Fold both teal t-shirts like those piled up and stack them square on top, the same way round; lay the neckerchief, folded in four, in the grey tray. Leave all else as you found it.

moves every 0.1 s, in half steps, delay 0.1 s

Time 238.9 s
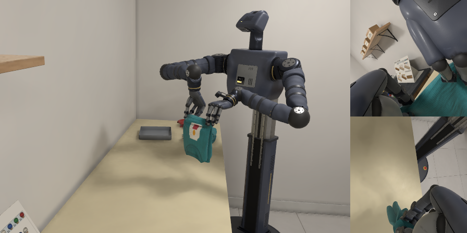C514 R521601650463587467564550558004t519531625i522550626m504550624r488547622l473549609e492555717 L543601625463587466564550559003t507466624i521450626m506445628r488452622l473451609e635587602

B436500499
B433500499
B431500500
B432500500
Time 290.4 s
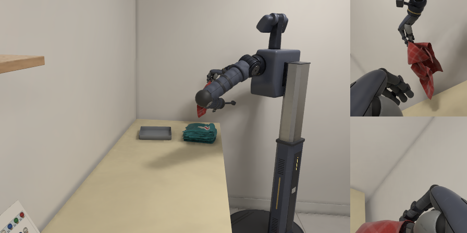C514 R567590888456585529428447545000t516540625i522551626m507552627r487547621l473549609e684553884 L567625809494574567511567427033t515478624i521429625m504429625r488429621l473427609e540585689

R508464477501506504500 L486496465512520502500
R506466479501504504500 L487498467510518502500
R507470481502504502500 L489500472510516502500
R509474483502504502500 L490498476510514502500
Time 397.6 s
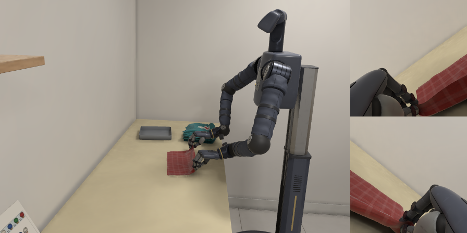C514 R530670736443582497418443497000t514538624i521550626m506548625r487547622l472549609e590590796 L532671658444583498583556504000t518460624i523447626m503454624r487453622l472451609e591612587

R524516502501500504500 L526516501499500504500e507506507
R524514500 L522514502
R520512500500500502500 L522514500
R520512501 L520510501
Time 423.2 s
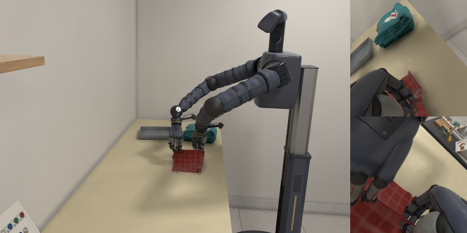C514 R509661698500600500502500400000t516541622i521557625m504556625r487555623l472554609e558577768 L541661698500600499502499400000t516456622i521443625m504445624r487448621l472447610e544578603

hold
Rt502524489
R500494500r500497499 L500494500
R500482500500502500500m501493497 L500484500
R500474500i499483493 L500474500
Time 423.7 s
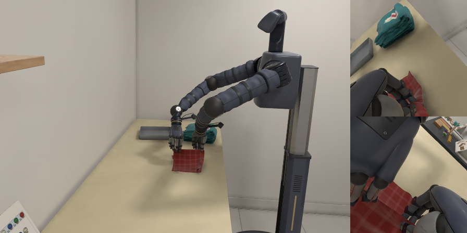C514 R509660698500600500502500400000t516542623i521557626m504556625r487554623l473553609e558577768 L541660698500600499502499400000t516456622i521443625m504445624r487448621l472447610e544578603

R500468500 L502468500
R502466500 L502464500
R500462500 L500462500
R500460500 L500460500
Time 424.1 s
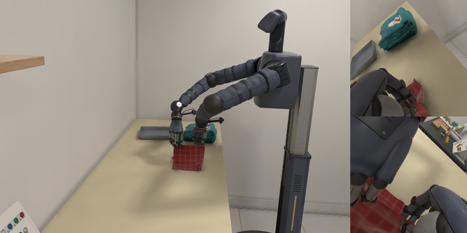C514 R509653698500600500501500400000t517541623i523557626m505556625r487555623l473553609e557572771 L541653698500600499502499400000t516456622i521443625m504445624r487449621l472447610e543575601

R500458500 L500458500
R500456500 L500458498
R500454500 L500454500e493470495
R502454500 L500454500e493470495
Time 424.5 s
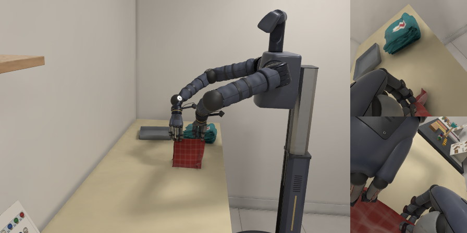C514 R509644698500600500501500400000t517541623i524557626m505556625r487555623l473553609e557566773 L541644698500600499502499400000t516456622i521443625m504445624r487449621l472447610e542570599

R500454500 L500454500e493470495
R498452500 L500452500
R498452500 L498452500500502500500
R494452499 L494454499
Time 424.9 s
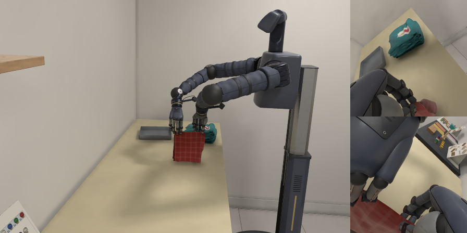C514 R509633698500600499501499400000t517541623i524557626m505556625r487555623l473553609e556560776 L541633698500600499502499400000t516456622i521443625m504445624r487449621l472447610e541564598

R490454498500502500500 L490454496
R484454497 L485454493500502500500
R481456495500502500500 L481456493500504500500
R479458494500504500500 L477458492
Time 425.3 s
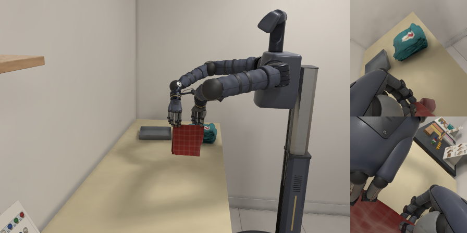C514 R506623697500600500500500400000t517541623i524557626m505556625r487555623l473553609e556555777 L538624697499600500500500400000t516456622i521443625m504445624r487449621l472447610e540558596

R475458494 L475458490500504500500
R473460493500504500500 L473460489
R473462493500504500500 L473462489500504498500
R473464493500504500500 L471464489500504498500
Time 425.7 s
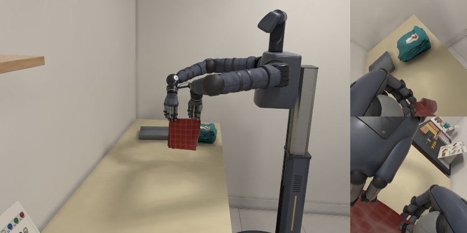C514 R501615696500600500497500400000t517541623i524557626m505556625r487555623l473553609e554551774 L533615695500600500497500400000t516456622i521443625m504445624r487449621l472447610e540553594

R473466493500504500500 L471468489500504500500e501480496
R473470493502504500500 L473470491500504500500
R474472496502504500500 L475472492
R479476494500504500500t501525488 L477476492500504500500
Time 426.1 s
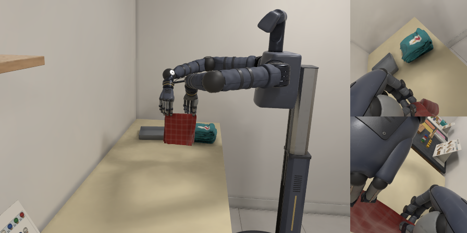C514 R495608695500600500494500400000t517541623i524557626m505556625r487555623l473553609e552547770 L527608693500600500494500400000t516456622i521443625m504445624r487449621l472447610e541549592

R478478496 L479478490
R487484496 L485484493
R494492499
hold
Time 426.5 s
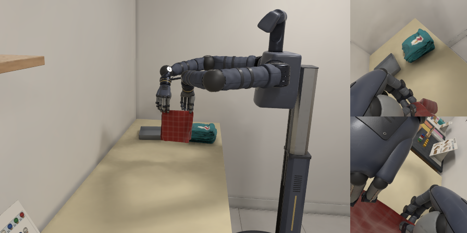C514 R491603694500600500493500400000t517541623i524557626m505556625r487555623l473553609e551545767 L523604691500600500493500400000t516456622i521443625m504445624r487449621l472447610e541548592

hold
R500500500500502500500
hold
hold
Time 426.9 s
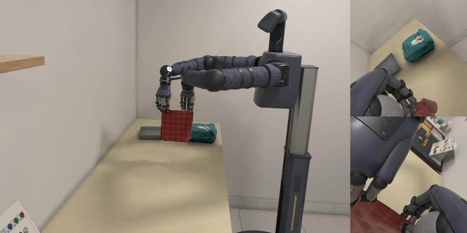C514 R491603694500600500492500400000t517541623i524557626m505556625r487555623l473553609e551545766 L523604691500600500493500400000t516456622i521443625m504445624r487449621l472447610e541548592

hold
hold
hold
hold
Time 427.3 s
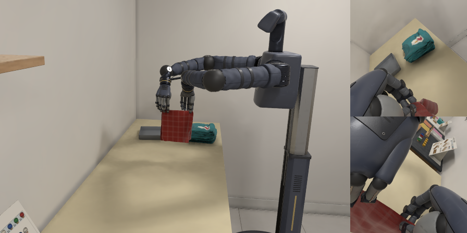C514 R491603694500600500492500400000t517541623i524557626m505556625r487555623l473553609e551545766 L523604691500600500493500400000t516456622i521443625m504445624r487449621l472447610e541548592

hold
B500500505
B500500514
B500500525
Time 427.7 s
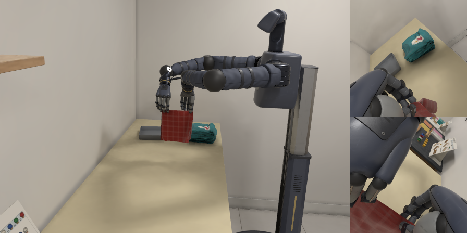C514 R491603693500600500493500400000t517541623i524557626m505556625r487555623l473553609e550545766 L523604690500600500494500400000t516456622i521443625m504445624r487449621l472447610e541548592

R501500496 B500500535
R501500494 L499500494 B500500545
B500500554
R501500496500498500500 B500500561
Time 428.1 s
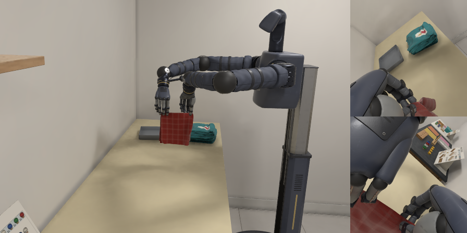C514 R490604675500600500504500400000t517541623i524557626m505556625r487555623l473553609e542545757 L522604677500600500505500400000t516456622i521443625m504445624r487449621l472447610e551548582

L502498498 B500500567
B500500572
R502498498 Li498516494 B500500576
Rm500492496r501493497 B500500578
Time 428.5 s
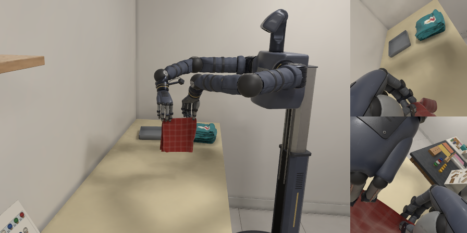C514 R495604644500600500526500403000t518542623i524557626m505556625r487554623l473553609e529546735 L526604652500600500526500403000t516456622i521443625m504445624r487449621l472447610e572548566

B500500580
Li500517493m500507497 B500500580
Rm500493497 Lr500501500l500501500 B500500578
B500500574
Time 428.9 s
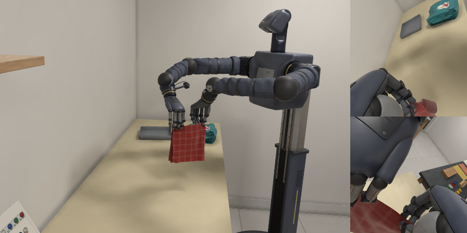C514 R508604610500600500548500412000t519542623i524557626m505555625r487552622l473553609e519545707 L536604626500600500548500412000t515456622i520443625m504446624r487449621l472447610e602548553

Rl500499500 Lt503477489 B500500569
B500500563
B500500555
Ri496483493 Li500518493 B500500547
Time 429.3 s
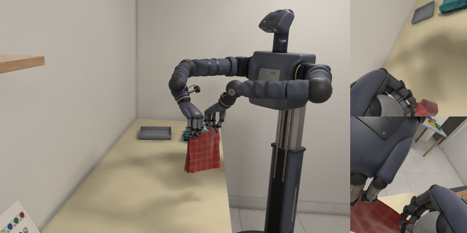C514 R525603585500600500565500424000t519542623i524557626m504555625r487552622l473552609e516545681 L550604606500600500565500424000t516456622i520443626m503446624r487450621l472448610e629548548

R497500504 B500500538
L498500502 B500500529
L497500504m501507497r501501500l500501500 B500500518
Ri500482493 B500500508
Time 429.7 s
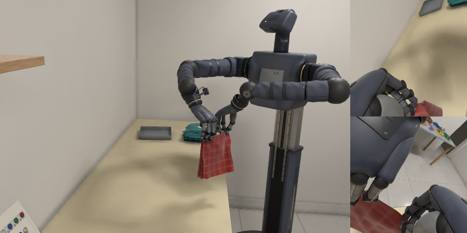C514 R536604573500600500573500431000t518542623i520558626m504555625r488550621l473552609e517545667 L558604597500600500573500431000t516455622i523444626m503446624r487449622l472448610e645548548

R497500504 B497500501
Lr500501500 B491500499
Rm500493497 B483500499
B475500500
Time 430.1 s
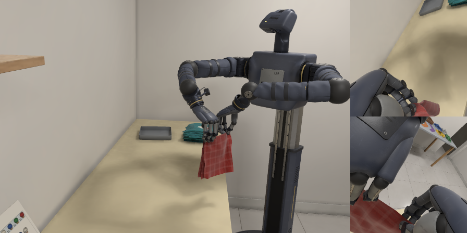C514 R537604574501600500573500432000t518542623i521557626m504555625r487550621l473552609e518545666 L559604598501600500573500432000t516455622i523444626m504446624r488450622l472449610e648548549

B468500500
L505496505 B462500500
R502496502 B456500500
B451500500
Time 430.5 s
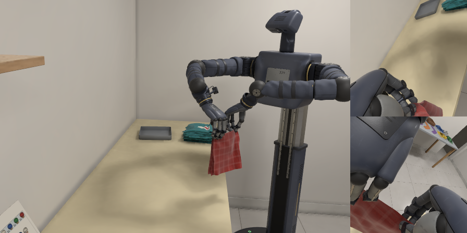C514 R548604585500600500573500432000t518542623i521557626m504555625r488550621l473552609e528546676 L571604608500600500573500432000t516455622i523444626m504446624r488450622l472449610e657548559

B446500500
B441500500
B436500500
B433500500
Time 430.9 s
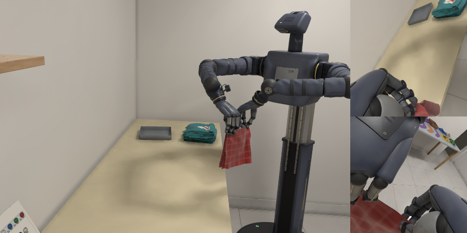C514 R565604602501600500573500432000t518542623i521557626m504555625r488550621l473552609e544545692 L588604625500600500573500432000t516455622i523444626m504446624r488450622l472449610e674548575

B431500500
B430500500
B429500500
B428500500
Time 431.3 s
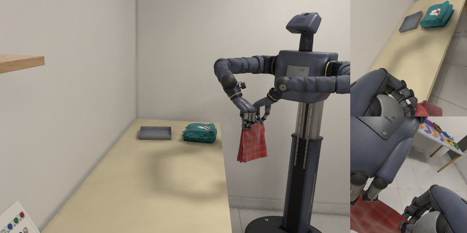C514 R587603624500600500573500432000t518542623i521557626m504555625r488550621l473552609e565545713 L609604647500600500573500432000t516455622i523444626m504446624r488450622l472449610e695548596

B428500500
B430500500
B432500500
R498502500500502500500 B435500499
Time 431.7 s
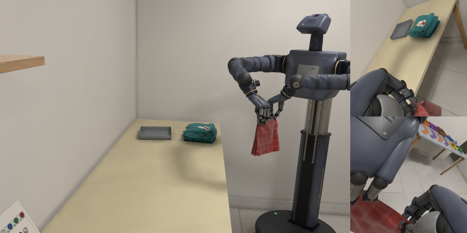C514 R610603646500600500573500432000t518542623i521557626m504555625r488550621l473552609e588545735 L632603669500600500573500432000t516455622i523444626m504446624r488450622l472449610e718548618

B439500499
R498500498500500500500 B443500500
R498500498 B447500500
B453500500
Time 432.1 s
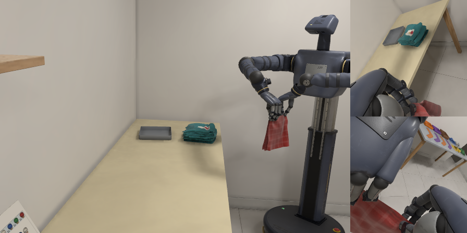C514 R628603664500600500573500431000t518542623i521557626m504555625r488550621l473552609e607545754 L650603688500600500573500432000t516455622i523444626m504446624r488450622l472449610e737548637

B459500500
B465500500
B471500500
B479500500
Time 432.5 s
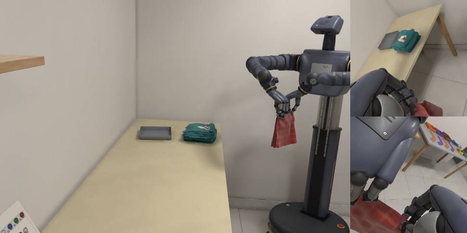C514 R641603677500600500573500431000t518542623i521557626m504555625r488550621l473552609e620545767 L663603700500600500573500432000t516455622i523444626m504446624r488450622l472449610e750548650

L498502498500502500500 B486500500
hold
L496502497 B498500497
B500500489
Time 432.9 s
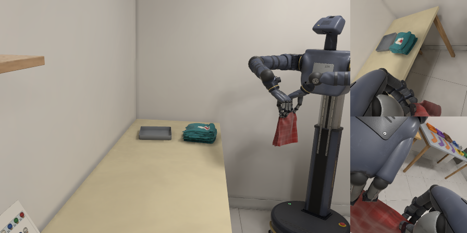C514 R644603680500600500573500431000t518542623i521557626m504555625r488550621l473552609e625545772 L666603704500600500572500431000t516455622i523444626m504446624r488450622l472449610e755548655

B500500477
R497498504 B501500466
L499498506 B500500456
R497500506 B500500448
